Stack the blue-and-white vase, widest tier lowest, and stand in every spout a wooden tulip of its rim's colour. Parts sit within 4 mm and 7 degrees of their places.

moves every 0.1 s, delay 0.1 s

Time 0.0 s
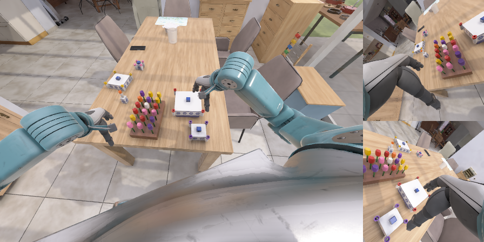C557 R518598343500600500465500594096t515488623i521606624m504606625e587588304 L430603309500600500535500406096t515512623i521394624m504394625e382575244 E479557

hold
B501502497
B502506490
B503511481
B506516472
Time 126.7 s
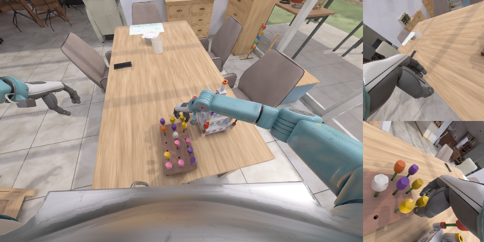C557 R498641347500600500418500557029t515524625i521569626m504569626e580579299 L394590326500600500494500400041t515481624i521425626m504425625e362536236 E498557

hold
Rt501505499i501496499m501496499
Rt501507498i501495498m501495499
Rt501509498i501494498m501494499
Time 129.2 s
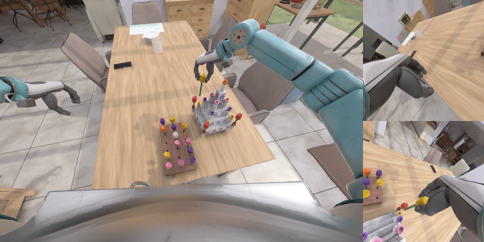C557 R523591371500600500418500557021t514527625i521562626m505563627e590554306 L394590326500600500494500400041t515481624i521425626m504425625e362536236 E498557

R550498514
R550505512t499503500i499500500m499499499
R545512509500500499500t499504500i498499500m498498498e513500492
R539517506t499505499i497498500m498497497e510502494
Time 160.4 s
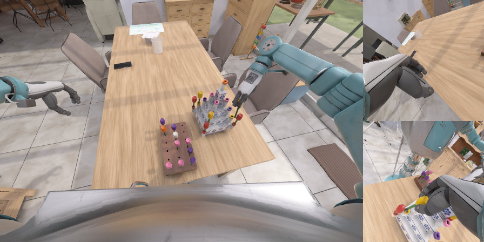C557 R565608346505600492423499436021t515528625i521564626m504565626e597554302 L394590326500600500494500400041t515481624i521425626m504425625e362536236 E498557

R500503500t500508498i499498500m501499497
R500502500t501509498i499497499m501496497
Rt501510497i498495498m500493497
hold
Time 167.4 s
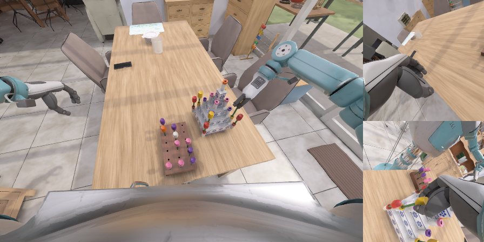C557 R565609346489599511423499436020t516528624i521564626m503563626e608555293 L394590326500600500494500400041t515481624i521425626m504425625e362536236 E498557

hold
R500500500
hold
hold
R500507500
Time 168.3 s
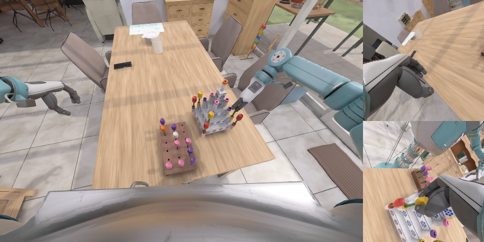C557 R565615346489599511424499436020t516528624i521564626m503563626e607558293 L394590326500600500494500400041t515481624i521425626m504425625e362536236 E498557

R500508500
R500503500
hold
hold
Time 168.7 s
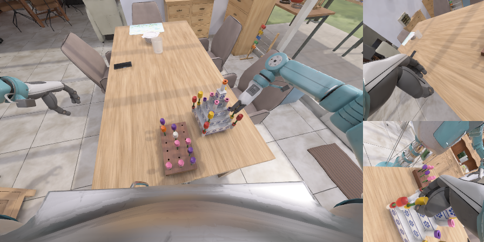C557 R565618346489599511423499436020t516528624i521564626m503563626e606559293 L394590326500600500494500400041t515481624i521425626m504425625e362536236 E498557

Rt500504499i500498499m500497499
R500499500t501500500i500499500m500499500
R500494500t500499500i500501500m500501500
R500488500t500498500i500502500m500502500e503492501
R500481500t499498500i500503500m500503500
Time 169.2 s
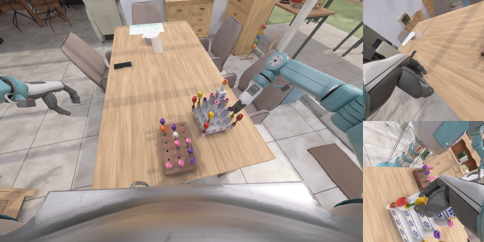C557 R565617346489599511424499436022t516527624i521565626m503563626e606559293 L394590326500600500494500400041t515481624i521425626m504425625e362536236 E498557

R499478499t500497500i500503500m500503500
R495480495t500493500i500509499m500509499
R488485489499500500500t500495500i500507499m501508499
R479492481498500499500t499497500
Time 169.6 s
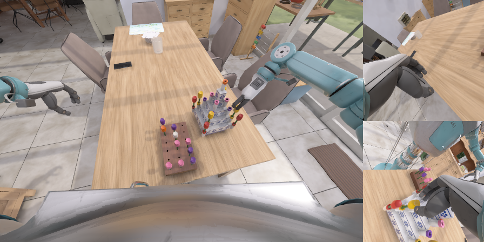C557 R564609345489599511424499436030t516523624i521569626m503568626e609555292 L394590326500600500494500400041t515481624i521425626m504425625e362536236 E498557

R470498475i500501500m501502500
R463504470498500498500
R459509467497500498500e499504499
R457513467497500498500
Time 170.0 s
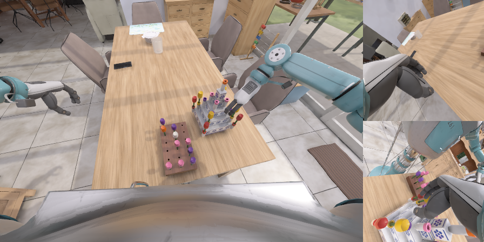C557 R552607335492599509423500436039t515520624i521574625m504574625e611556290 L394590326500600500494500400041t515481624i521425626m504425625e362536236 E498557

R457515469497500498500
R458519470497500498500
R458521471497500498500
R458521471498500498500
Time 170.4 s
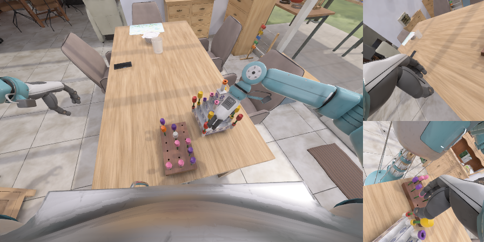C557 R534614321496600505423500436038t515520624i521574625m504574625e607560292 L394590326500600500494500400041t515481624i521425626m504425625e362536236 E498557

R459522471498500498500e479514511
R463521472498500498500
R468519475498500499500
R474517480
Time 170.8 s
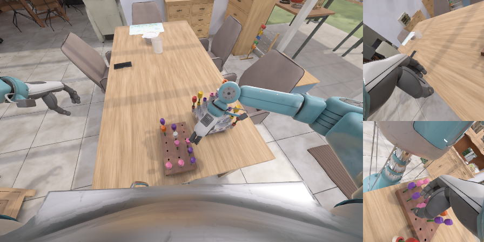C557 R517623308500600502423501436038t515520624i521574625m504574625e598566297 L394590326500600500494500400041t515481624i521425626m504425625e362536236 E498557

R481515485499500500500
R490513491
R496510496
R499507499
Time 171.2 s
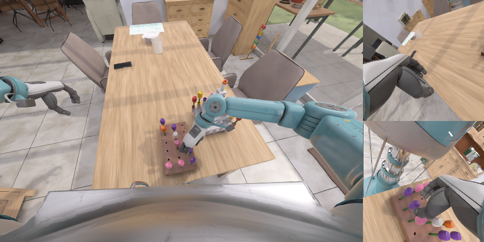C557 R508630301500600500423500436038t515520624i521574625m504574625e591572298 L394590326500600500494500400041t515481624i521425626m504425625e362536236 E498557

hold
hold
hold
R501505500
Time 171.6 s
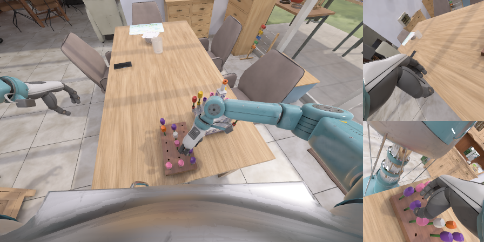C557 R508632301500600500423500436038t515520624i521574625m504574625e591573298 L394590326500600500494500400041t515481624i521425626m504425625e362536236 E498557

R501511501
R501517501
R501519500
R500515499
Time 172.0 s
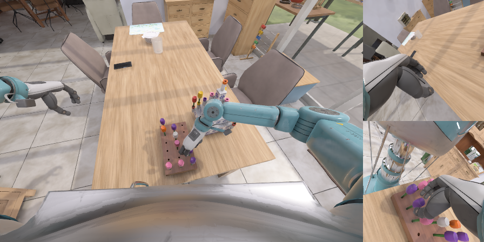C557 R508637301500600500423500436038t515520624i521574625m504574625e591574297 L394590326500600500494500400041t515481624i521425626m504425625e362536236 E498557

R500510500
R500505500
hold
hold
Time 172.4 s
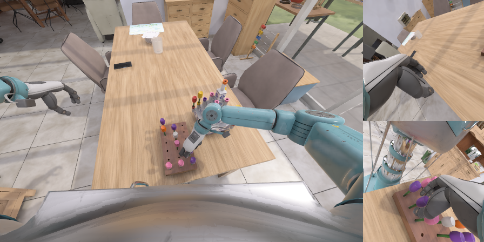C557 R508641301500600500423500436038t515520624i521574625m504574625e590577296 L394590326500600500494500400041t515481624i521425626m504425625e362536236 E498557

Rt501506501i500492500m500492500
Rt501510501i500490500m500490500
hold
hold
Rt500504499i500498500m500497500
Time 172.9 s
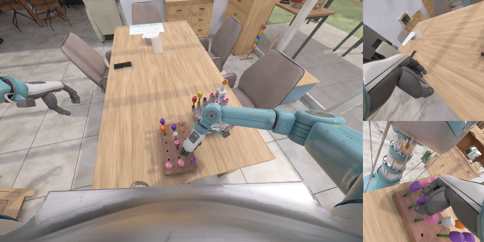C557 R508641301500600500423500436023t516527625i521565626m504565626e590577296 L394590326500600500494500400041t515481624i521425626m504425625e362536236 E498557

Rt501506498i501496499m500495499
Rt501508497i501495499m500494499
Rt501510497i501494499m500493498
Rt500512497i500494499
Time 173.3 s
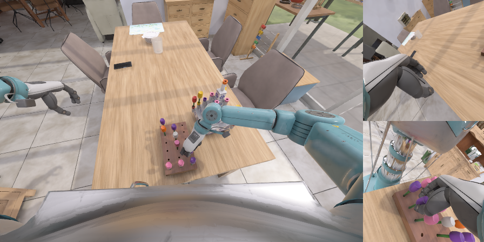C557 R508641301500600500423500436021t517528624i522564625m504564626e590577296 L394590326500600500494500400041t515481624i521425626m504425625e362536236 E498557

Rt500514497m501493497
hold
hold
R500495500
R500488500
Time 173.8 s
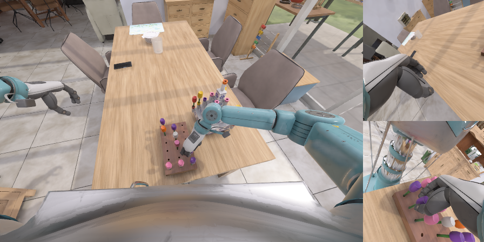C557 R508641301500600500423500436019t517529625i522563626m504564626e590577296 L394590326500600500494500400041t515481624i521425626m504425625e362536236 E498557

R500478500e504487506
R500469500500501500500
R501459503500504499500
R503453506500506500500
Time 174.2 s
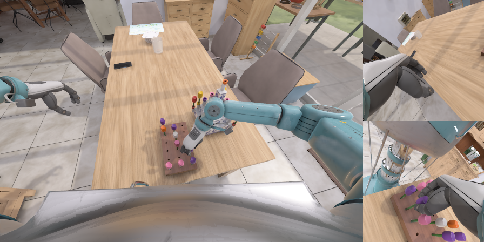C557 R508632301500600500423500436019t517529625i522563626m504564626e592572298 L394590326500600500494500400041t515481624i521425626m504425625e362536236 E498557

R506451512500508500500
R509452518500511500500
R510455525500512500500
R511459531499513500500
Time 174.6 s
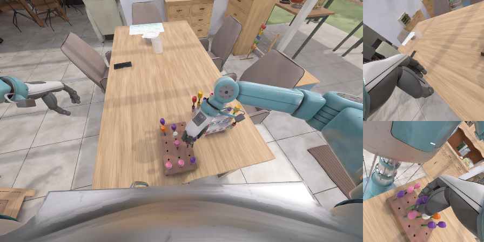C557 R511611306500600501416501446019t517529625i522563626m504564626e597563299 L394590326500600500494500400041t515481624i521425626m504425625e362536236 E498557

R510463536499514500500e506478503
R510466540500514500500e503478504
R509469543500515500500
R509473545500516500500
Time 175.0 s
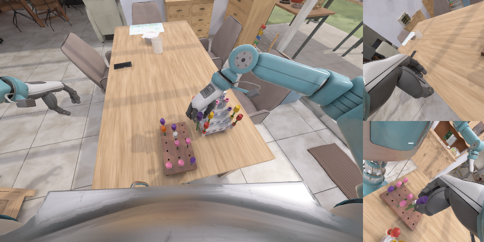C557 R515595321500600500407500464019t517529625i522563626m504564626e599554300 L394590326500600500494500400041t515481624i521425626m504425625e362536236 E498557

R509476546500516500500
R510478548501516500500
R512480548501516499500
R516483547501515499500
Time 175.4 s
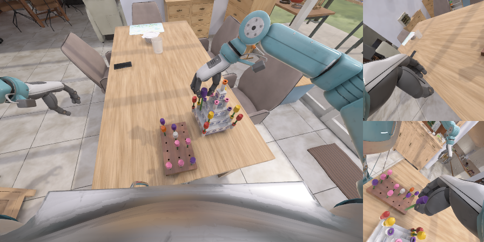C557 R519584341500600499401500488019t517529625i522563626m504564626e597548303 L394590326500600500494500400041t515481624i521425626m504425625e362536236 E498557

R523487545501515500500e495487505
R531492542501514500500
R538497536501513500500
R541503530500512500500
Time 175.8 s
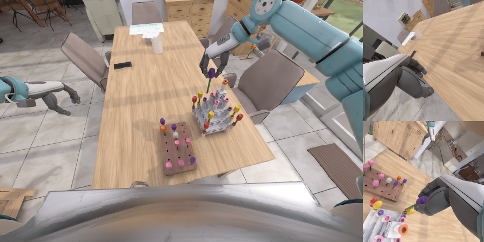C557 R529578360500600500400500510019t517529625i522563626m504564626e594543305 L394590326500600500494500400041t515481624i521425626m504425625e362536236 E498557

R542510523500511500500
R539516516501509499500
R529520509501507499500
R518521505500505500500
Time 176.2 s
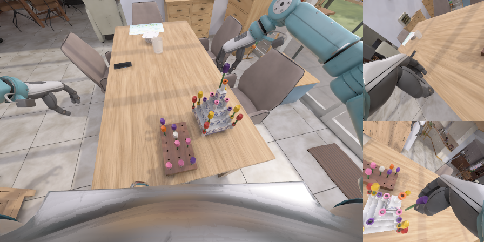C557 R546581371500600500403500526019t517529625i522563626m504564626e597544303 L394590326500600500494500400041t515481624i521425626m504425625e362536236 E498557

R508519502500502500500
R502514501
R500508500
hold
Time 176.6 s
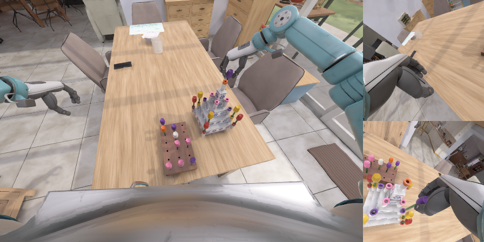C557 R551589372500600500405500530019t517529625i522563626m504564626e599548302 L394590326500600500494500400041t515481624i521425626m504425625e362536236 E498557

hold
hold
R500504500
R500508500500500501500e501501499
R500512500
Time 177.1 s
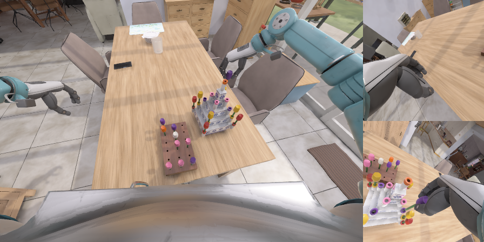C557 R551590372500600500405500530019t517529625i522563626m504564626e599549302 L394590326500600500494500400041t515481624i521425626m504425625e362536236 E498557

R501514501
R500520500
R500523500
R500523500
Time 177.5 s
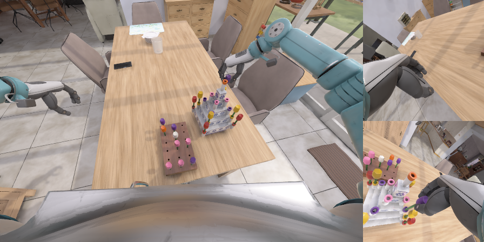C557 R551597372499600500405499530019t517529625i522563626m504564626e599551301 L394590326500600500494500400041t515481624i521425626m504425625e362536236 E498557

R500519500
R500513500
R499507500
hold
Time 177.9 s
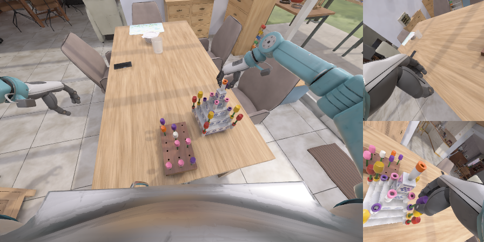C557 R552605372499600500405499530019t517529625i522563626m504564626e598555301 L394590326500600500494500400041t515481624i521425626m504425625e362536236 E498557

R500501500
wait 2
Rt498501500i499500500m500500499
R500499500t499500500m500499500
R500495500t500499500i500501500m500501500
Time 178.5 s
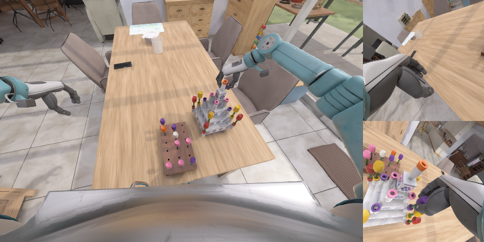C557 R551606372499600500405499530020t517529625i522563626m504564626e598555301 L394590326500600500494500400041t515481624i521425626m504425625e362536236 E498557

R500489500
R500483500t501499500i501502500m500502500
R499479500t500498500i500503500m500502500
R496480502t500495500i500507500m500505500
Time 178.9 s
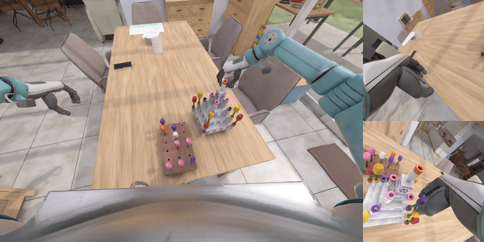C557 R551602372499600500405499530023t517527625i522565626m504566626e598554301 L394590326500600500494500400041t515481624i521425626m504425625e362536236 E498557

R490485503500501500500t499493499i499508499m500507499
R478490505500502500500e491492507
R468494504500503500500t499497500
R459500499500504500500m500501500
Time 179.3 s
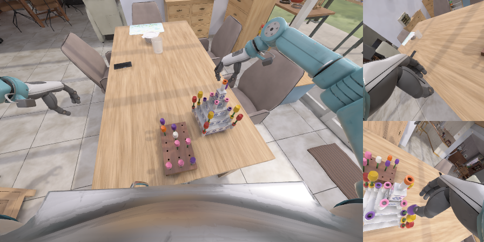C557 R547595374499600500405499531036t516521624i522572625m504572625e596550303 L394590326500600500494500400041t515481624i521425626m504425625e362536236 E498557

R454507492500505500500t499500500
R453513485500505500500
R456516480500505500500
R458519476500506500500e496505501
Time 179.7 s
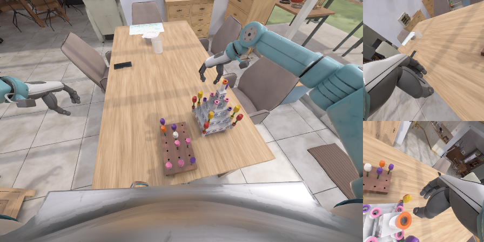C557 R528597371500600500407500538038t515520624i521573625m504574625e591551306 L394590326500600500494500400041t515481624i521425626m504425625e362536236 E498557

R461521473500507500500
R464523471500506500500
R466524470500506501500
R467525468500506501500
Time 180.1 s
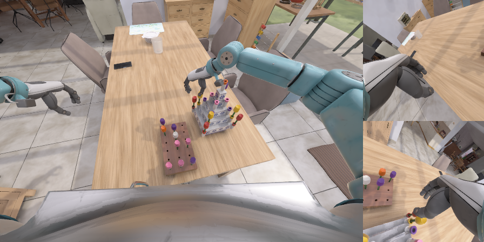C557 R511606359501600500411500546038t515520624i521573625m504574625e589554306 L394590326500600500494500400041t515481624i521425626m504425625e362536236 E498557

R469526467500506500500
R471527467500506500500
R473527469499505500500
R477525472499503500500
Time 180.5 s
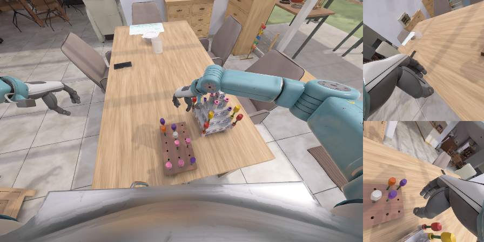C557 R497617345500600500416500554038t515520624i521573625m504574625e585562306 L394590326500600500494500400041t515481624i521425626m504425625e362536236 E498557

R481523476500503500500
R486520481
R490516486
R494512492
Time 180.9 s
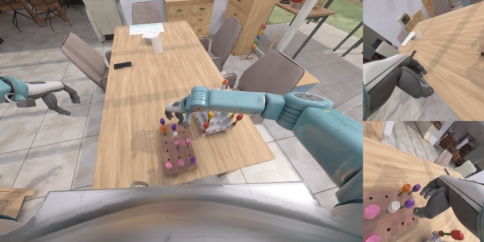C557 R489627335500600500418500557038t515520624i521573625m504574625e579570304 L394590326500600500494500400041t515481624i521425626m504425625e362536236 E498557

R497510497
R500506500
R501503500
hold
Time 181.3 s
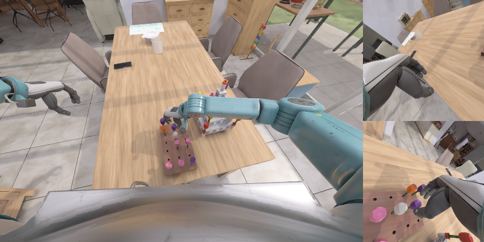C557 R487632332500600500418500557038t515520624i521573625m504574625e578573303 L394590326500600500494500400041t515481624i521425626m504425625e362536236 E498557

hold
hold
R500505501
R500511501e498502499
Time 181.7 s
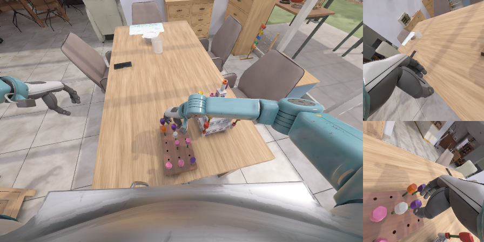C557 R487632332500600500418500557038t515520624i521573625m504574625e578573303 L394590326500600500494500400041t515481624i521425626m504425625e362536236 E498557

R500516500e497504498
R500518500
R500515500
R499510500
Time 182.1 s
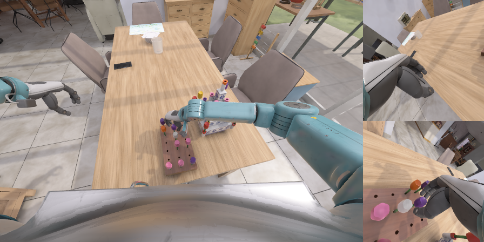C557 R487639333500600500418500557038t515520624i521573625m504574625e577575302 L394590326500600500494500400041t515481624i521425626m504425625e362536236 E498557

R499505500
hold
hold
Rt501507500i500492500m500493500
Rt501510500i500491501m500490500
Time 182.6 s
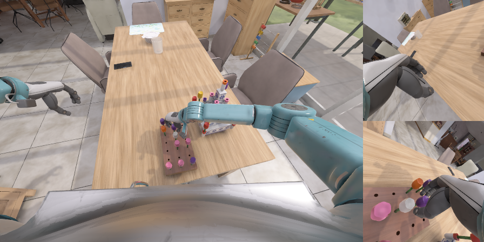C557 R487641333500600500418500557038t515520624i521573625m504573625e576576302 L394590326500600500494500400041t515481624i521425626m504425625e362536236 E498557

Ri500491500
hold
Rt500504500m500497500
Rt500506499i499496499m500496499
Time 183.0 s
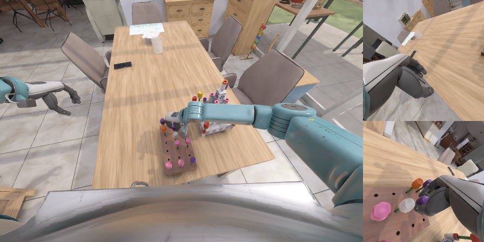C557 R487641333500600500418500557022t516527625i522565625m504565626e576576302 L394590326500600500494500400041t515481624i521425626m504425625e362536236 E498557

Rt500508499i499495499m500495499
Rt500510498i499494499m500494498
Rt500512498i499493499m500494498
Rt500514497
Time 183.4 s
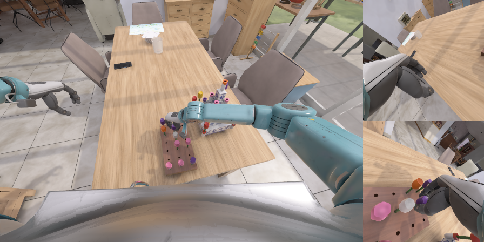C557 R487641333500600500418500557021t516528625i521564626m504564626e576576302 L394590326500600500494500400041t515481624i521425626m504425625e362536236 E498557

hold
hold
R501495500
R501489500
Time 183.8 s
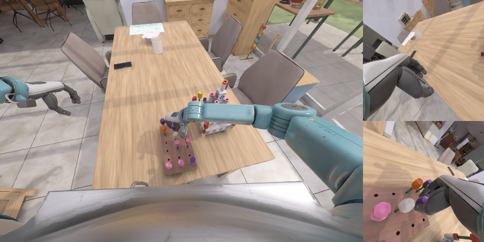C557 R487641333500600500418500557020t516529625i520564626m503564626e576576302 L394590326500600500494500400041t515481624i521425626m504425625e362536236 E498557

R500479500
R500472500
R503467501
R508463502
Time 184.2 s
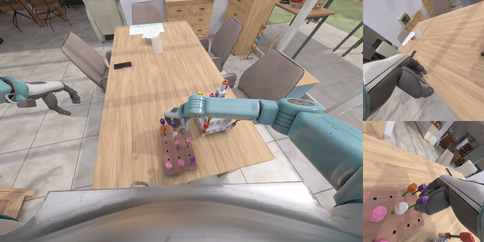C557 R487631333500600500418500557020t516529625i520564626m503564626e578573303 L394590326500600500494500400041t515481624i521425626m504425625e362536236 E498557

R516460504e518475506
R524458506e524472503
R530458508e527472499
R532460509
